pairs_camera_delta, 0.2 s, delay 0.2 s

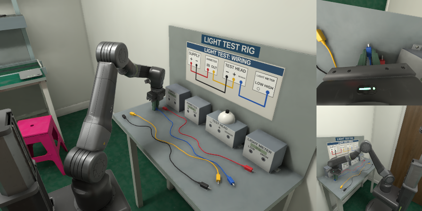R -17 14 1328, -6 82 56, 69 -37 62, 14. Base. Camera 1537, -4 -87 -49

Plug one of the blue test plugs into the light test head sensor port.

position x=+0 y=-6 z=-3 grip=-14
